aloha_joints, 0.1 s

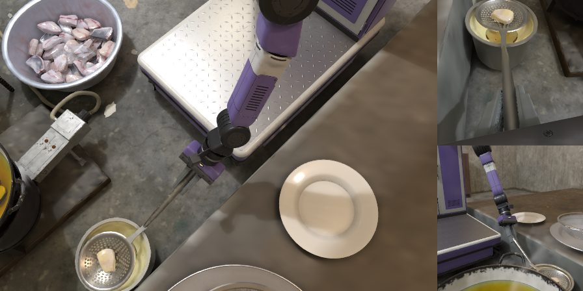R joints 68 -36 -37 52 -2 14 -52, 570 203 18, 65 -12 -75, 9 -97 23, 19. Torso joints 247. Camera 643 440 962, -23 -25 -94, -72 70 -1
[1.189, -0.630, -0.650, 0.911, -0.032, 0.251, -0.905, 0.17, 0.247]

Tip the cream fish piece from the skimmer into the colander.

[1.100, -0.688, -0.606, 1.075, -0.033, 0.170, -0.897, 0.00, 0.247]
